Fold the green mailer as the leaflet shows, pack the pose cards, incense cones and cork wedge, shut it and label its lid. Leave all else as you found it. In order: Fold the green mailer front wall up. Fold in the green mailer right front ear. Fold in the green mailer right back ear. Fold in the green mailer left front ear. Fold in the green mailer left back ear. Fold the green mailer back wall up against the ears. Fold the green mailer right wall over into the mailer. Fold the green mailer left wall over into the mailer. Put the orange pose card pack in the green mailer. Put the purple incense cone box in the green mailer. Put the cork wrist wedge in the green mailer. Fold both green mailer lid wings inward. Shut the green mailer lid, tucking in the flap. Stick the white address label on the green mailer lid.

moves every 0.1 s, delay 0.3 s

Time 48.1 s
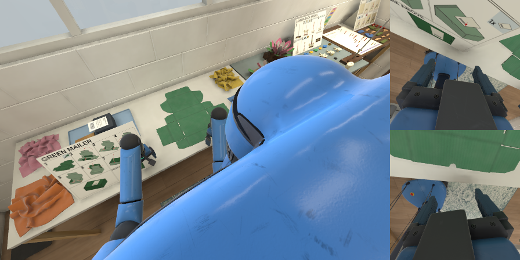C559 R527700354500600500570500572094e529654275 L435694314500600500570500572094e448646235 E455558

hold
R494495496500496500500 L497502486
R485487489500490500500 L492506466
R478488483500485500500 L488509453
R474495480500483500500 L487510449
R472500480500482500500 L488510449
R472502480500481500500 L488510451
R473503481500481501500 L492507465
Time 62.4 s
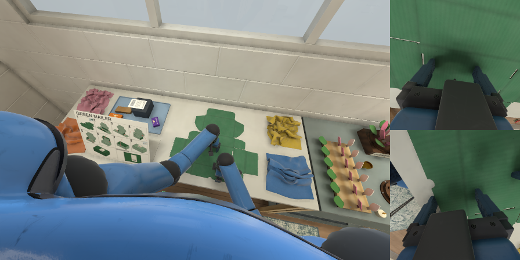C560 R535727305501600503520497598094e557653228 L522727342500600501598500479094e474646283 E513560

R501484511
R501484513
R502484515
R502485517
R502488517
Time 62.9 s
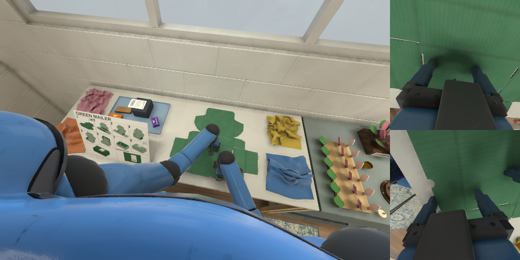C560 R536720306501600503520496598094e557653229 L522727343500600501598500479094e474646283 E513560

R501493514
hold
R500500509
hold
hold
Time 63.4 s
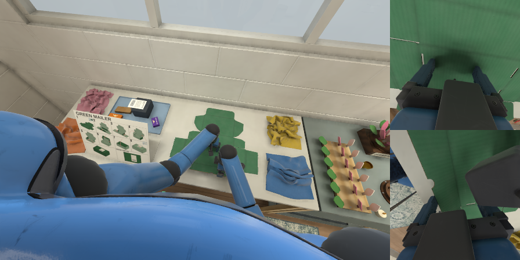C560 R536715310501600503519497598094e556653231 L522727343500600501598500479094e474646283 E513560

R506504492503500500500
R512511478
R515526480501500500500
R515534493
R510523504
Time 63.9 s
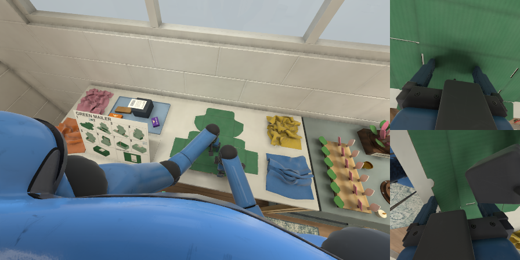C561 R538716306501600504519496598094e558653224 L522727342500600501598500479094e474646282 E513560

R505505511
R503490513
R503481514
R504474524
R507472535
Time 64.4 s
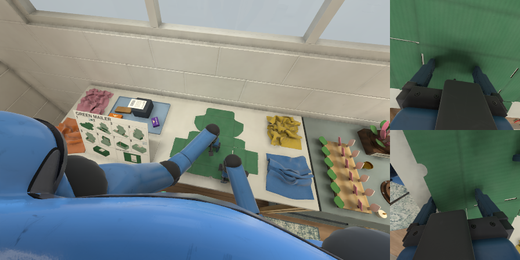C561 R543726304501600504519496598094e557653225 L522727342500600501598500479094e474646282 E513560

R508478543502500500500
R510489545502501500500
R514502540501508500500
R519513533501515500500
R522521524501518500500
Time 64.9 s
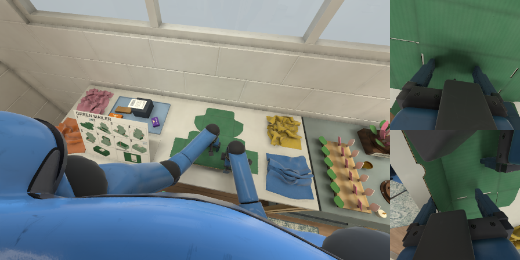C560 R546713319500600504519496598094e555653240 L522727342500600501598500479094e474646282 E513560

R520521515501518500476
R508497505503517500500
R497474498505517498460
R496466484505518498460
R502470469505518500460
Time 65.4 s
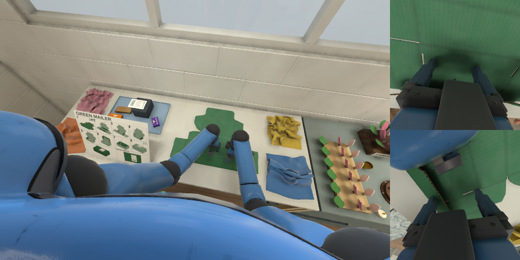C560 R554718331499600503546498589094e557652250 L522727343500600501598500479094e475646283 E513560

R510481458505518501460
R515491453505519501460
R516499452505519501460
R514506453504519502460
R512520460504518502500
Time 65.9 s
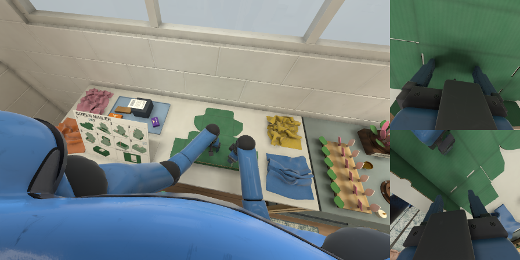C560 R557704313502599514575490565040e557653226 L522727342500600501598500479094e474646282 E513560

R510534470504518502500
R509543490503518503500
R508543509502518503500
R510528524501516503500
R512511532500515503500
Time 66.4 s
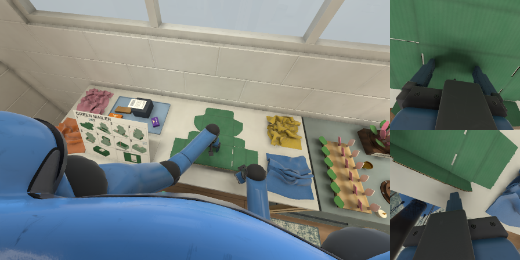C560 R563715294503598520592489537000e554650204 L522727342500600501598500479094e474646282 E513560

R508499538499515503500
R500493539498514503500
R490491535495514504500
R481493528491514504500
R473497519488513504500
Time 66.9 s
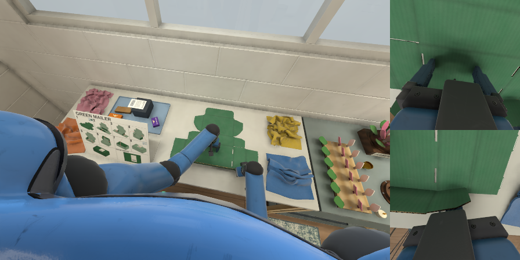C561 R566723311503598519600496505000e555653222 L522727342500600501598500479094e474646282 E513560

R468501509487511503500
R469505499489507503500
R472507492492502502500
R477507490496500501500
R486505494
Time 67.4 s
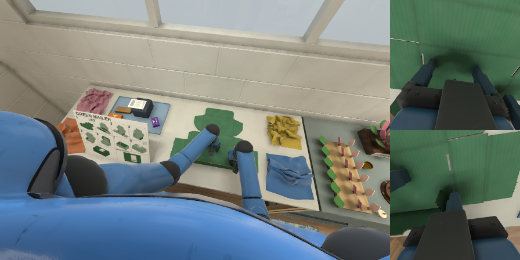C561 R553722319501600501599500484000e556653240 L522727342500600501598500479094e474646282 E513560

R511503503502500500500
R536500512504500500500
R547499519503500500500
R546499525502500500500
R543500529
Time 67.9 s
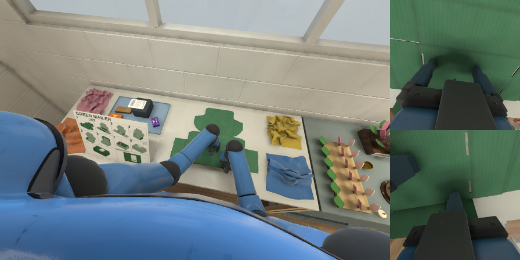C560 R550724317500600498599500483000e556653240 L522727342500600501598500479094e474646282 E513560

R540501533
R537501536
R533503538
R528505541
R522507542
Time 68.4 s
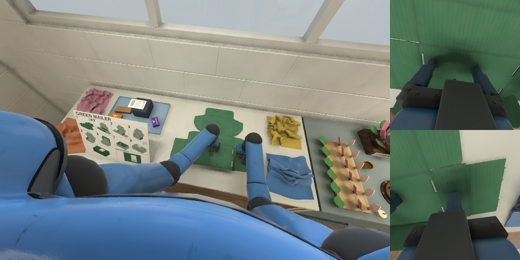C561 R574724332499600500598501483000e562649258 L522727342500600501598500479094e474646282 E513560

R513504528
R504501510
R500501501
hold
hold
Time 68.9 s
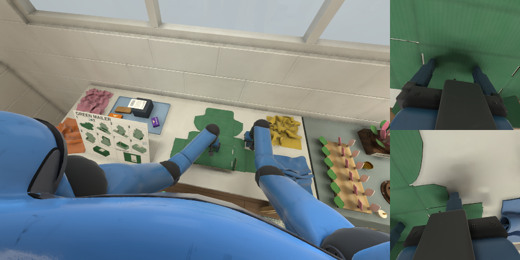C561 R585726350499600500598500483000e568639277 L521727342500600501598500479094e474646281 E513560

hold
R499504502
R497507502500499500500
R494505503
R491503503
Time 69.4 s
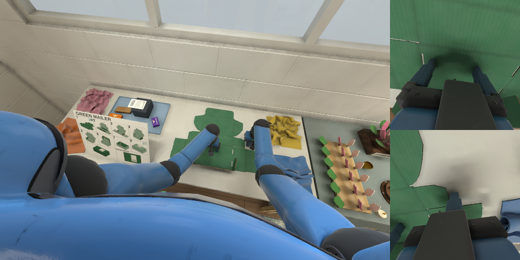C561 R585726350500600500598500483000e568639278 L522727342500600501598500479094e474646282 E513560

R493501502500500501500
R495498502501500503500
R495493502501500504500
R493488502501500505500
R491485502501500506500
